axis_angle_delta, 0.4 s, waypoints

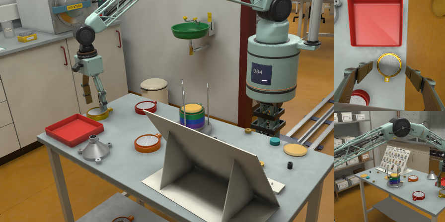R 973 -421 65, 0 0 -100, -14 -99 0, 125. Base. Camera 1877 890 756, -66 -62 -44, -66 75 -6

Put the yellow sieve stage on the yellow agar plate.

position: 0.0 0.0 -3.3; rotation: -0.18 -0.36 0.92 0.8
